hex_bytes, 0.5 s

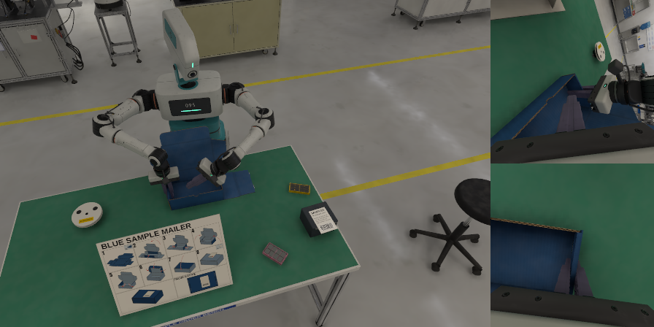R -375 1167 911, 0 100 0, -97 0 -24, 9. L -261 1055 880, -75 66 6, -64 -75 17, 0. Base. Camera 1182, -1 72 69, 100 1 0

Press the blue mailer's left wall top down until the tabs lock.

800800800800800800EFC99799FB0F6E48EA60CFFF800800800
